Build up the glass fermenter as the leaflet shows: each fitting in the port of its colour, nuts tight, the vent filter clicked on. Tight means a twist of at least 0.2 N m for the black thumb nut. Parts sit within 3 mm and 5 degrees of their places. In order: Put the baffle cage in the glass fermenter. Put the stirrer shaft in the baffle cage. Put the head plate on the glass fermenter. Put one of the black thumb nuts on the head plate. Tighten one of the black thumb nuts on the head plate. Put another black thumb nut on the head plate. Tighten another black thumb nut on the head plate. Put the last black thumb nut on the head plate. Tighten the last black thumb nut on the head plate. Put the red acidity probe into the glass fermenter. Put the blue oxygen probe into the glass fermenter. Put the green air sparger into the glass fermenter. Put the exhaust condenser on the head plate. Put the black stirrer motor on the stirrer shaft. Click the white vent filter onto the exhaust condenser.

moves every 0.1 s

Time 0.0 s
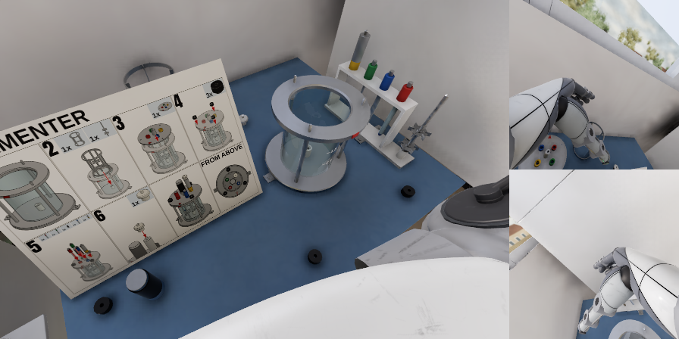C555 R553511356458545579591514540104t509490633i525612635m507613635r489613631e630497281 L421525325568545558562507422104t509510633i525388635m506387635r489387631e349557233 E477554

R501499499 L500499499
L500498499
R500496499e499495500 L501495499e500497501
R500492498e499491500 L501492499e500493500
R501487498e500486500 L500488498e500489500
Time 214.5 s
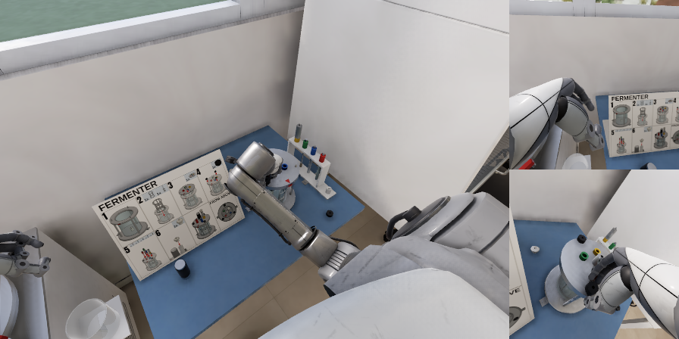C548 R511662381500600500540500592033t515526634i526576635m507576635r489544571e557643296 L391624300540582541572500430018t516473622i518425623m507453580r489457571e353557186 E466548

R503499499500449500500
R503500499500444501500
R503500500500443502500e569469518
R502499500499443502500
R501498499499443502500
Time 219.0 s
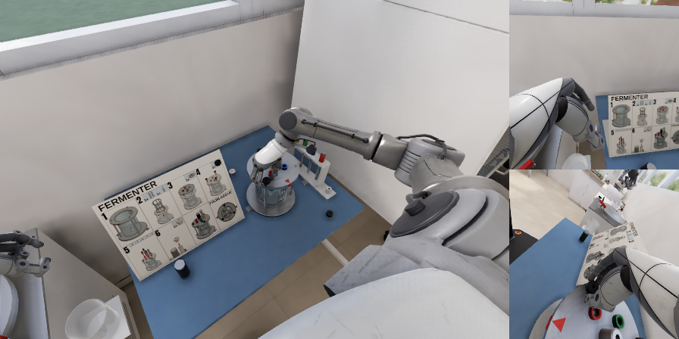C549 R512663382500600501415501447024t515531635i526571636m507571636r489544571e593596338 L391624300540582541572500430018t516473622i518425623m507453580r489457571e352557185 E466548

R499497499499475500500t502518495i499492498m500493497r500500497
R500498498500491499500t502520493i499490497m499492496
Rt502523491i498488496m499490495r500500497
Rt502524491i498487496r500500497
Rt502525491i498486496m500488496r500500497
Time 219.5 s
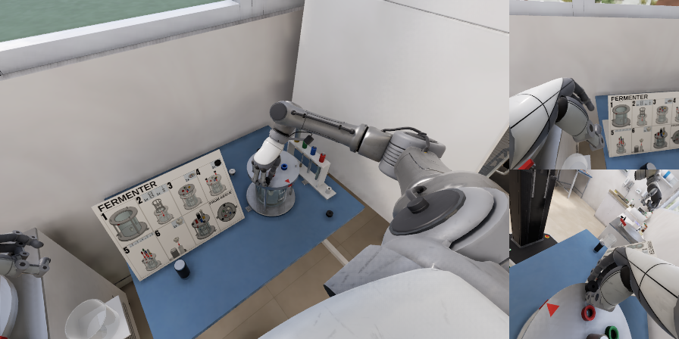C549 R512663382500600500429500430018t516535633i525569635m506568634r489544568e587596341 L391624300540582541571500430018t516473622i518425623m507453580r489457571e352557185 E466548

Rt502526491m500488496r500500497
R500498498500513500500t502525491m500489496r500500497
R501498498500535500500t502523492i498488496m500491496r500501497
R501498498500551500500t501519493i498491497m500494497r500501497
R502498498501556500500t500515495i498493498m500495498r500501497
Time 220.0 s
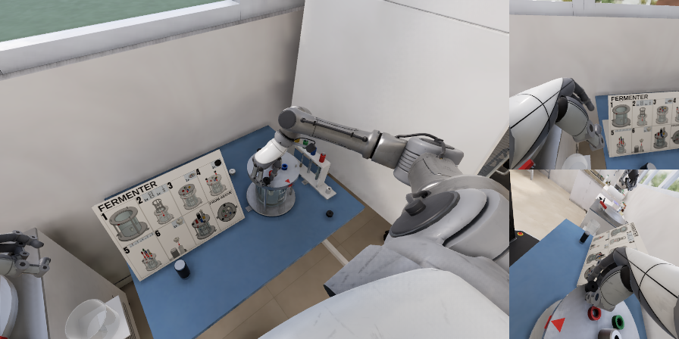C549 R512663381501600500411501455018t516534634i526569635m506568635r489544563e596596335 L391624300540582541571500430018t516473622i518425623m507453580r489457571e353557185 E466548

R501499498501557501500t500513496i499494498m500496498r500501498e530515464
R500498498501557501500t500511497
R499498498501557501500t500512497r500502499e503547455
R499498498502557501500t500514496i498492498m500494498
R499498498502557501500t500515495
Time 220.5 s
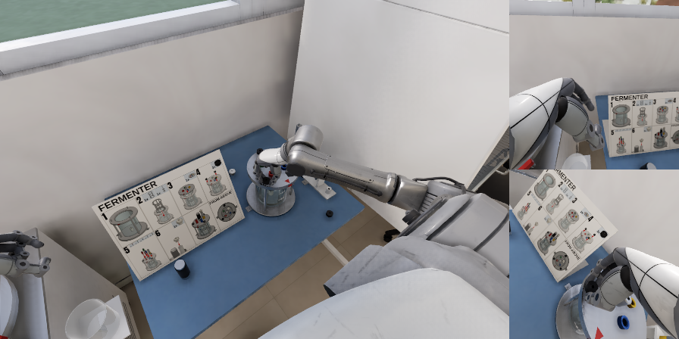C548 R511663381500600499419501558019t516534634i526569635m506568634r489547560e603613315 L391624300540582541571500430018t516473622i518425623m507453580r489457571e352557185 E466548

R499498499502557500500t500516495i498491498m500493498
R499498499501557499500t500516495
R499498500501557499500t500515495i499492497m500494498
R499498500501557499500t500514496i499492498m500495498
R500498500501557498500t500512497i499494499m500496499
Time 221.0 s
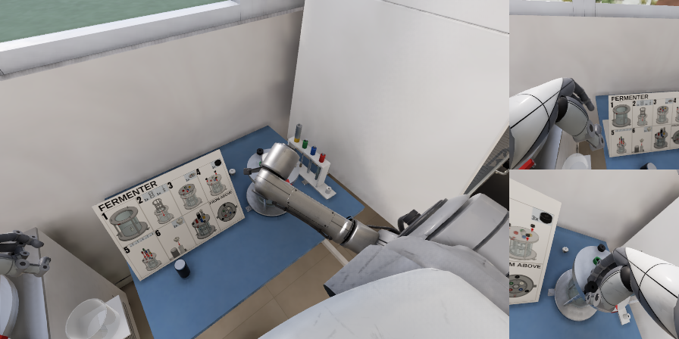C548 R511663381499600499495501600019t516533634i526568635m507568635r489547560e576637301 L391624300540582541572500430018t516473622i518425623m507453580r489457571e352557186 E466548

R500498499500545498500t500506498i499497499m500498499
R500498499500525498500t500501500i500501500m500501500
R501499500500496499500t500500499
R501499500501467499500t500499500i500501500e541490504
R502499499501450499500i500501500m500501500
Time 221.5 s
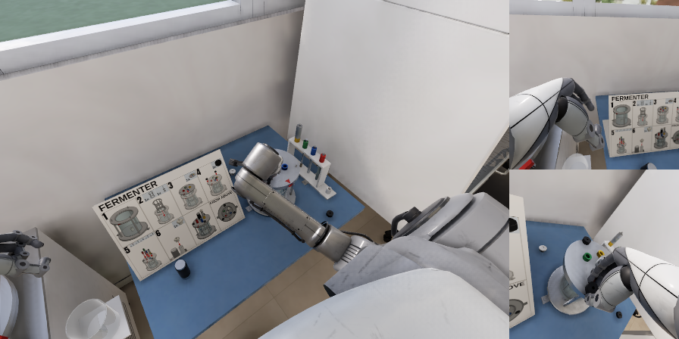C548 R511662382500600500526500597022t515531634i526569636m507570635r489547560e567640300 L392624300540582541571500430018t516473622i518425623m507453580r489457571e353557186 E466548

R503499499500444500500t500499500i500502500m500501500
R503499500499443501500t499496500i500505500m500505500r500499501e567463518
R502499500500443502500t499495500i500505500m500506500r500498505
R501499500500443502500m500504500r500497507
R501499499499443502500r500497507
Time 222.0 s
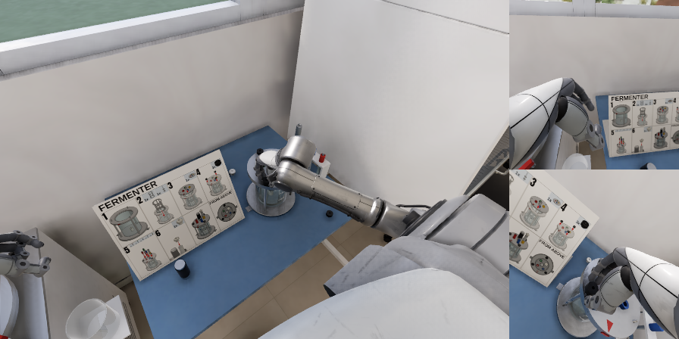C548 R511663381502600501433501574033t515526634i526575636m507575635r489545565e598620310 L391624300540582541571500430018t516473622i518425623m507453580r489457571e352557186 E466548

R502498500499443502500r500499506e527434548
R503498500499444501500t500501500i500499500r500500505
R502498501499444501500t501505500i500496500m500496500e491456545
R501497501499444501500i500495500m500495500r500500501
R499496500498443502500t501504500i500494500m500495500
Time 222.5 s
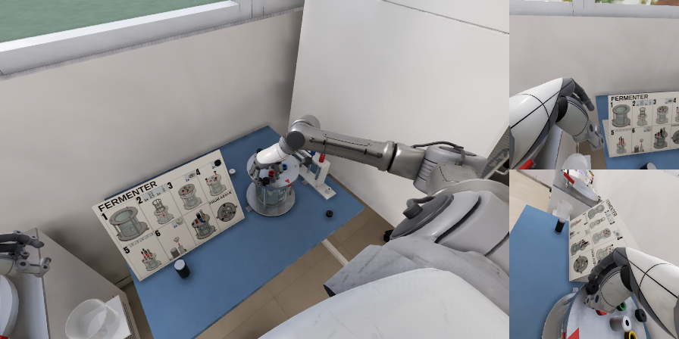C548 R512663381502600501400502494029t515528634i526573636m507574635r489544572e601595332 L391624300540582541572500430018t516473622i518425623m507453580r489457571e352557186 E466548

R499496500498443501500t501504500m500495500
R499497499498456501500t500504499i499497499m500498499
R500497499499475500500t501515495i499492497m500494497r500500497
R501498499499505499500t502525491i498488496m500490495
R501499499500533499500t502524491i498487496r500500497
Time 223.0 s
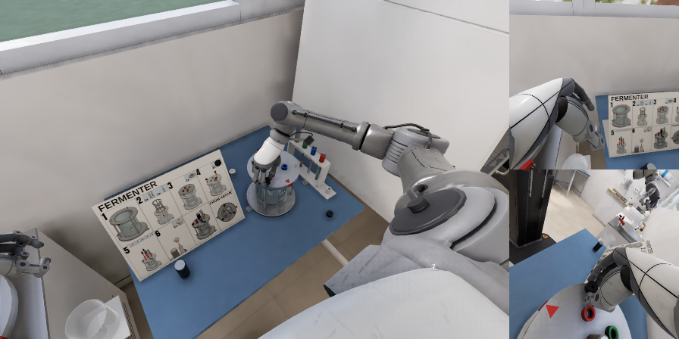C549 R512663381500600500424500434019t516534633i526569635m507568634r489543569e590594341 L391624300540582541571500430018t516473622i518425623m507453580r489457571e353557185 E466548

R502498498500550500500t502526490i498486495m499489495r500500497
R502498498501556500500t502525490r500500497
R501499498500557500500t502525490r500500497e531511468
R500498498501557501500t502523491m500490496r500501497
R499498498501557501500t501522492i497487496m500491497r500501497e506547456
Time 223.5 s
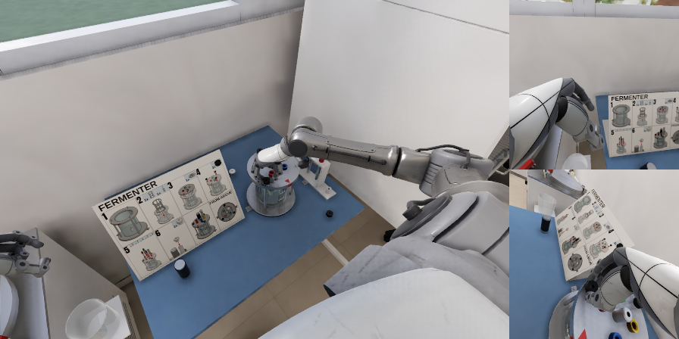C548 R512663382502600499401502513017t516535633i526569635m506568634r489543565e605598327 L391624300540582541571500430018t516473622i518425623m507453580r489457571e352557185 E466548

R499498498502556501500t501521492i497488496m500492497r500501497
R499498499502557501500t501520493i498489497r500501497
R499498499502557500500t501519494i498490497m500493498
R499498499501557499500t500518494r500501499
R499498500501558499500t500517494m501494498r500502499
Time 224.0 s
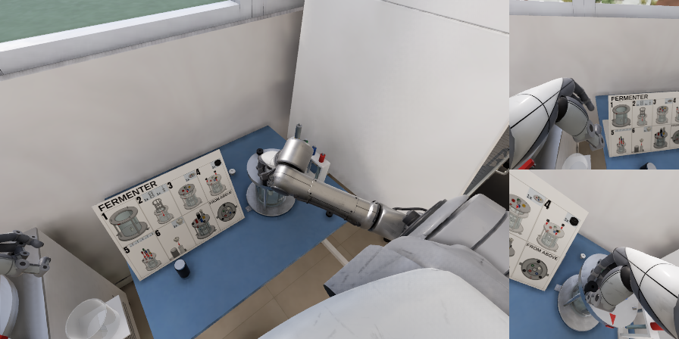C548 R511663381499600499456501590018t516534633i526569635m506568634r489545561e591627306 L391624300540582541572500430018t516473622i518425623m507453580r489457571e352557186 E466548

R499498500501558499500t500516494i499491497
R500498500501557498500t500515495i499492498m500496498
R500498499500544498500t500508498i499497499m500498499r500499500
R500498499500525498500t500501500i499501500m499500500
Rt500499500m499500500
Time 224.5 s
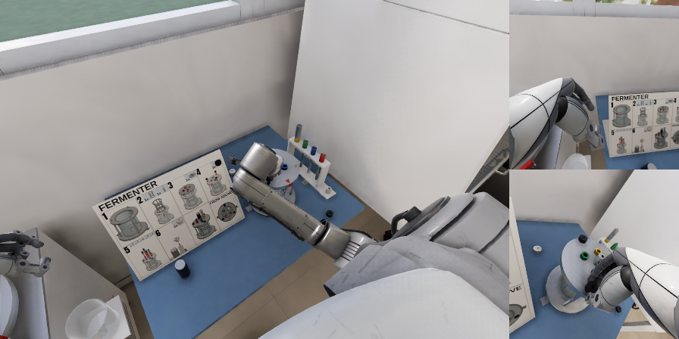C548 R512663381499600500544501590020t516532634i525569635m506568635r489546560e563640301 L391624300540582541572500430018t516473622i518425623m507453580r489457571e353557186 E466548

R501498500500503499500i500501500m500501500
Ri500501500m500501500
Rt500499500i500502500m500502500
Rt499495500i500505500m500505500r500500502
R501500499500495500500t499494500r500499506
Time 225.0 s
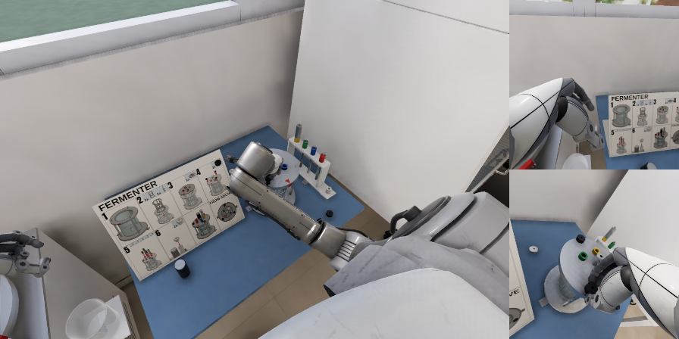C548 R511662382500600500546500589024t515531634i525571635m506570635r489546560e561640302 L391624300540582541572500430018t516473622i518425623m507453580r489457571e353557186 E466548

R502500499500475500500t499496500m501504500e533492503
R502499499500456500500r500499506
R503499500500446501500r500499505
R503499500500443501500m500502501r500499505e568465513
R502499500500443502500r500499503
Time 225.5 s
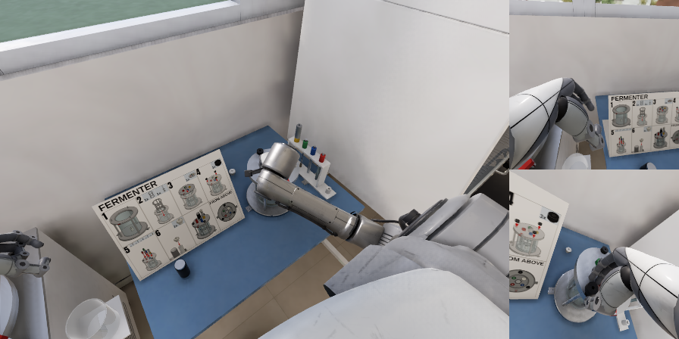C548 R511663382502600500477501597033t515526634i525575635m507575635r489544570e586631305 L391624300540582541571500430018t516473622i518425623m507453580r489457571e352557186 E466548

R501498499500443502500
R501498499499443502500
R501498500499443502500
R502498501499444502500e515433549
R503498501499444502500t500501500i501499500m500498500
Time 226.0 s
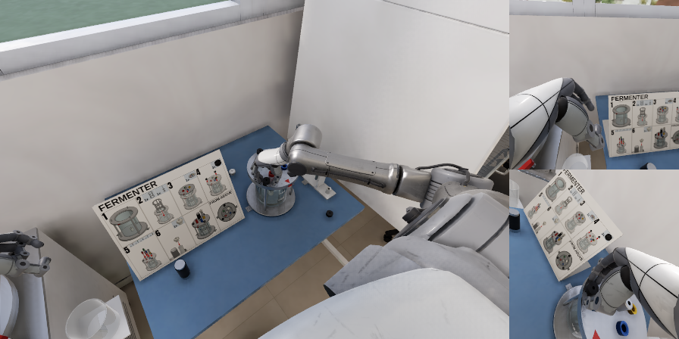C548 R511663381502600501406502533034t515526634i525575635m507576635r489543571e606601324 L391624300540582541572500430018t516473622i518425623m507453580r489457571e352557186 E466548

R502497501499444501500t501504500i501496500m500495500e480467541
R500496500499444501500
R498496499498443501500i500496500m500495500
R499496499498447501500t500503501i500495500m500499500
R499497499498465500500i499500500
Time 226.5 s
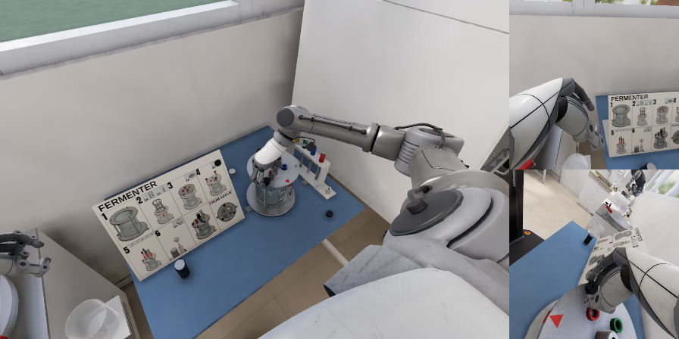C549 R512663382500600501420500440025t515530634i526571635m507570636r489543571e592592341 L391624300540582541572500430018t516473622i518425623m507453580r489457571e353557185 E466548

R500498499499489500500t500503501m500501500
R501499498499519499500t500503499i499497499m500497499
R502499498500543499500t501511496i499492498m500493497r500500498
R502499498500554500500t502519493i499488497m500489496r500500497
R502499499501557501500t502522492i499488497m500489496r500500497
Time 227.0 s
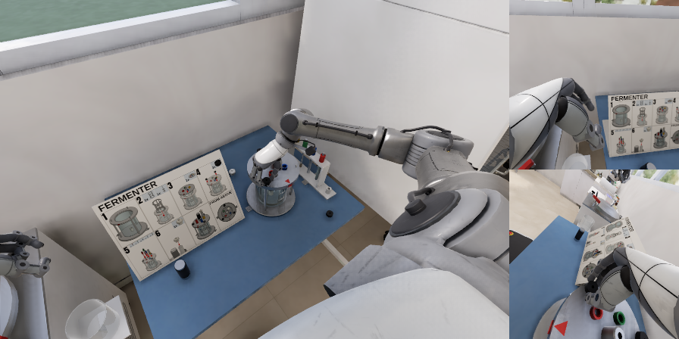C549 R512663382501600500404501473019t516534633i525569635m507569635r489543569e599591336 L391624300540582541571500430018t516473622i518425623m507453580r489457571e352557185 E466548

R501498498501556501500t502525491i498486496m499487495r500500497
R499498497501554501500t502524491i497485495r500500497e517532463
R499498498501555501500t502523491i497486495r500500497
R499498498502557501500t502521492i498488496m500490496r500500497
R499498499502557501500t501518494i499490497m500492497r500501497
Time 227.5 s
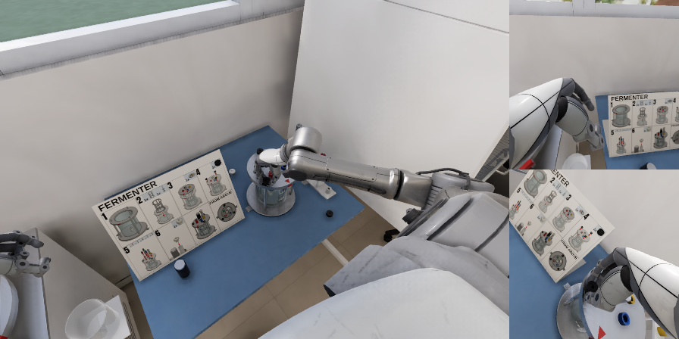C548 R511663381501600499423501564018t516534633i525568635m506567635r489544565e605609318 L391624300540582541571500430018t516473622i518425623m507453580r489457571e352557185 E466548

R499498499502558500500t501516495i499491497r500501497
R499498499501558499500t501515495m500493497
R499498499501557499500t500514496i498493498m500494498r500501498
R500498500501557499500t500512496
R500498499501554499500t500510497i499495498m500496498
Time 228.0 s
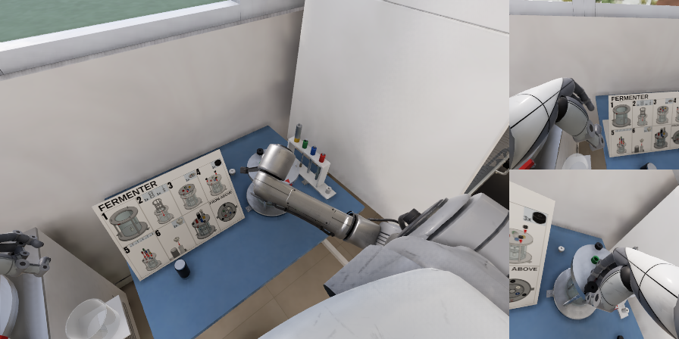C548 R511663381499600499503501600019t516533634i526568635m506568635r489545561e578635305 L391624300540582541572500430018t516473622i518425623m507453580r489457571e353557186 E466548

R500498499500537498500t500504499i500498499m500499499r500500501
R500498499500515498500t500501500i501500500m500501500r500499501
R501498500500484499500t500499500i500501500e519492505
R502498500500459500500i500501500m500501500
R503499499500446500500i500502500
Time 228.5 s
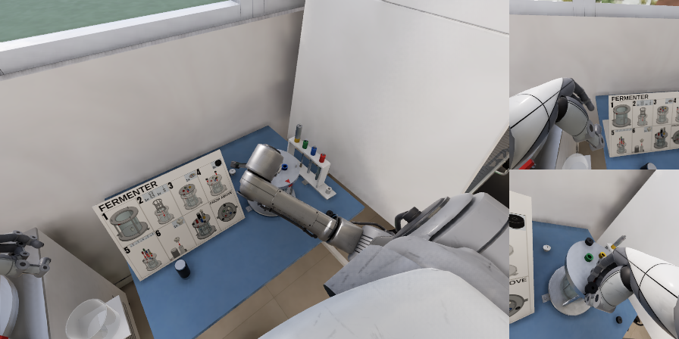C548 R512663381501600500518500598023t515531634i526570635m506569635r489544562e576635305 L391624300540582541571500430018t516473622i518425623m507453580r489457571e353557186 E466548

R502499499500443501500t500498500i500503500m500503500e566464514
R501499500500443501500t499495500i500505500m500506500r500500503
R501499500500443501500r500499506
R501498499499443502500r500499506
R501498499499443502500r500499506
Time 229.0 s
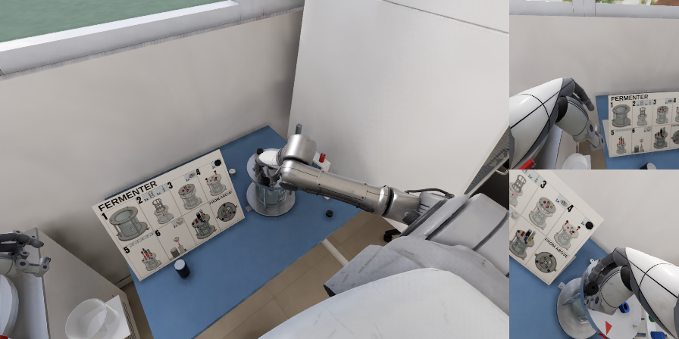C548 R511663381502600500435501576032t515526634i526575635m506575635r489544566e603612316 L391624300540582541571500430018t516473622i518425623m507453580r489457571e352557186 E466548

R502498500499444502500m501500500
R502498502499446502500t500501500m501499500r500500503e496442546
R502497502499446502500t501504500i500496500m500496500
R500496500498445502500m500496500
R499496499498443501500m500495500
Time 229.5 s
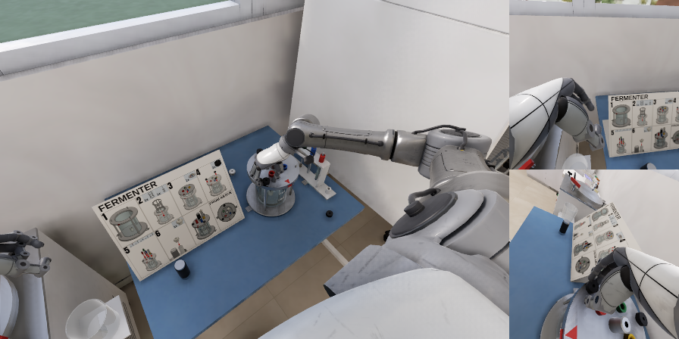C548 R512664382501600501402501478028t515529634i526573635m507573635r489543571e601588337 L391624300539582541572500430018t516473622i518425623m507453580r489457571e352557186 E466548

R498496499498445501500t500503500i500501500m500495500
R498497499499461500500m500501500
R499497499499480500500t500503501m500502500
Rt500501500i499499500m500498499
Rt501512496i499493498m500491497r500501498
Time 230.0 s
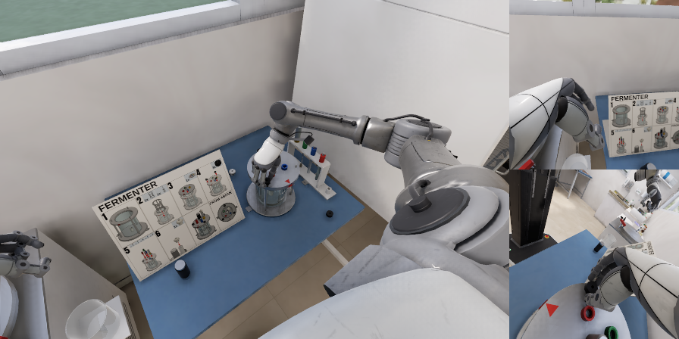C549 R512663382499600500429500429025t515532634i526573635m507572635r489543571e589589344 L391624300540582541571500430018t516473622i518425623m507453580r489457571e353557185 E466548

Rt502526490i498486496m499484494r500500497
Rt504535484i498483494m499481492r500500497
R500499499500502500500t503531487i498486496m499483493r500500497
R500499499500520500500t502524491i499490497m500487495r500500497
R500499498500541499500t502523492r500500497
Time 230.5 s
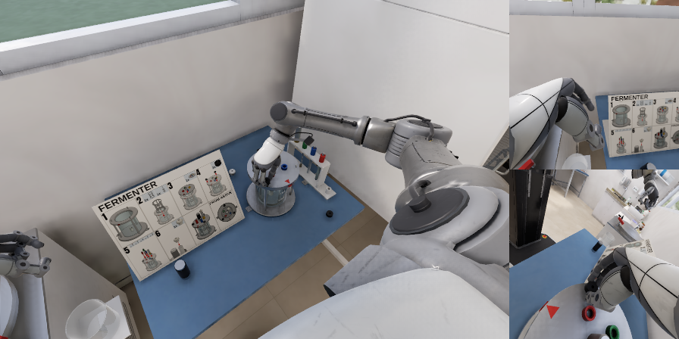C549 R512663382500600500427500432017t516535633i525569634m506568634r489544568e590589343 L391624300540582541571500430018t516473622i518425623m507453580r489457571e353557185 E466548

R501499498501553499500t502524491r500500497
R502500498501557500500t502524491r500501497
R501500498501556501500t502524491r500501497e530520465
R500499498501554502500t501521492i498491498m499488495r500501497e519542458
R499499498501554501500t501520493i498492498m499489495
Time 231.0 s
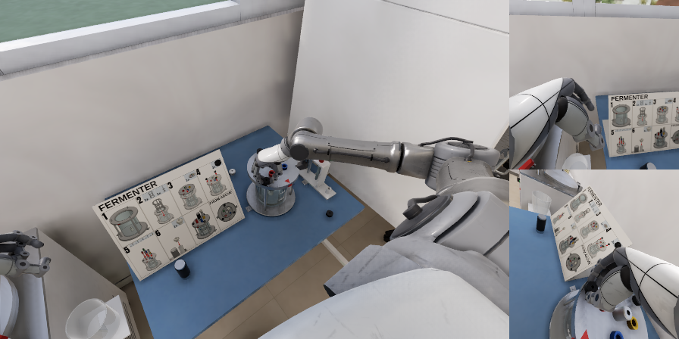C548 R512662382501600499404501527018t516534633i526569634m507568635r489545562e607595328 L391624300540582541571500430018t516473622i518425623m507453580r489457571e352557186 E466548

R499499498502556501500t501519493i498493498r500501498
R499499499502558500500t501519494m500490496
R499499499502558500500t501519493r499502499
R499499500501557499500t501519494
R500499500501557499500t501519493
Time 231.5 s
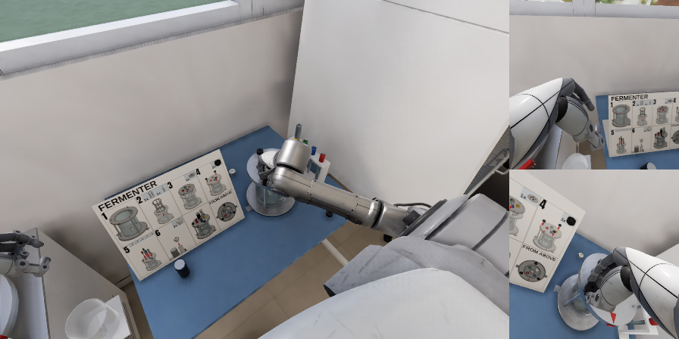C548 R511662381499600499461500592018t516534633i525569634m507568635r489546560e593625309 L391624300540582541572500430018t516473622i518425623m507453580r489457571e352557186 E466548

R500499500500557498500t501521493
R500499500500556498500t501518494i499494498m500491496
R500499499500541498500t500508498i500498499m500496499
R500499499501520498500t500500499i500501500m500501500
R501499500500489499500t500499500
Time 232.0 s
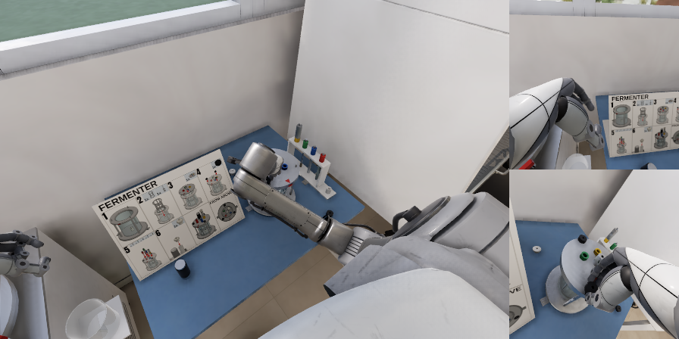C548 R512662381499600500544500590020t516533634i526569634m507569635r488547560e566638304 L391624300540582541572500430018t516473622i518425623m507453580r489457571e353557186 E466548

R502499500500463499500t500499500i500501500e545484505
R503499499500448500500i500501500m500501500
R503499499500443500500t500499500i500503500m500502500
R502499499500442501500t499497500i500504501m500504500e563456519
R501499500500443501500
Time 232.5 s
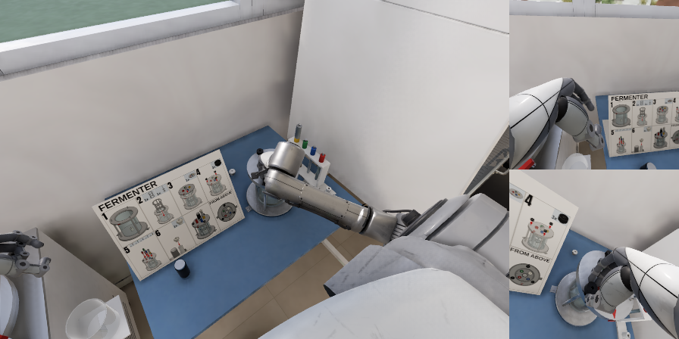C548 R511663382501600500473500596024t515530634i525571634m507571635r488547560e593625309 L391624300540582541571500430018t516473622i518425623m507453580r489457571e352557186 E466548

R501499500499443501500t499497500i500502500m500503500r500499502
R501499500499443502500i500501500m500502500r500498505
R502498500499444502500t500498500m500502500r500499506
R503498501499446502500t500500501i500502501m500500501r501498509e499440546
R503497502499447501500t501504500i500498500m500496500r501498507
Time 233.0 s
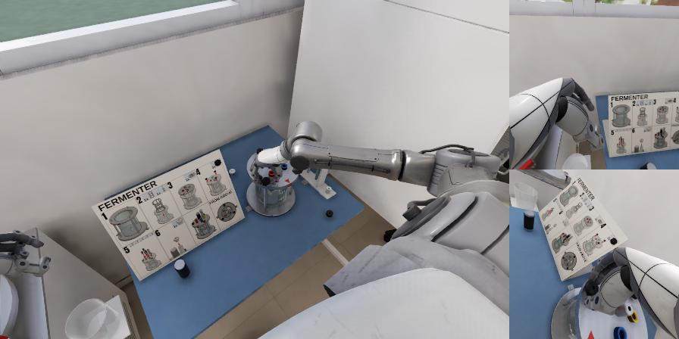C548 R511663381502600501402502521032t515526634i526575635m507575635r489545567e606592330 L391624300540582541572500430018t516473622i518425623m507453580r489457571e352557186 E466548

R501497501499447501500t501504500i500496500
R499496500499445501500t501505500m500494500
R499497499498444501500i500496500m500496500
R499497498498455500500t500503500i500501500m500501500
R499498498498475500500t500508498i499496499m500496498r500500499
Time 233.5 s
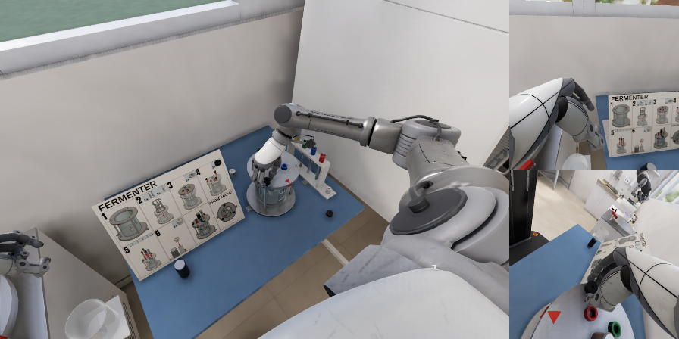C549 R512662382499600501424500436022t515532634i526571635m507570636r489543571e591588343 L391624300540582541572500430018t516473622i518425623m507453580r489457571e353557185 E466548

R500499498499504499500t502519494i499491498m500491496r500500497
R501499498500533499500t503528489i498486496m499486494
R502499498500550499500t503529488i498487496r500500497
R502499498500555500500t503529489i498486496m499486495r500500497
R501499498501554501500t502526490m500487495r500500497e531512469
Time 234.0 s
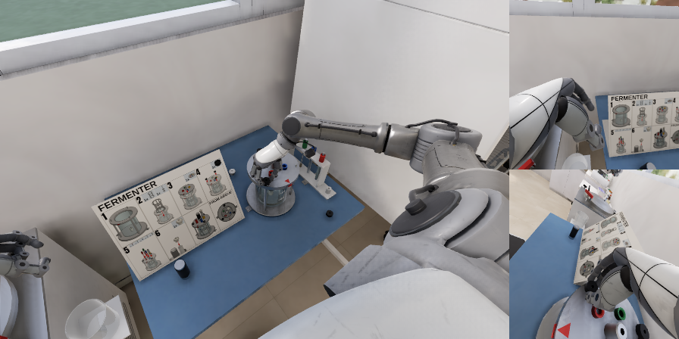C548 R512663382502600500402501482017t516535633i525570635m506568634r489543567e601587337 L391624300540582541571500430018t516473622i518425623m507453580r489457571e352557185 E466548

R500499497501554501500t502524491i498486496m500488496r500500497e523531462
R499499497501554501500t501520493i498490497m500491496r500501497
R499499497501556501500t501516495i498492497m500492497r500501497e495563454
R499498498502557501500t500513496i499493498m501494498r500501497
R499499499502558500500t500511496i499495498m501495498
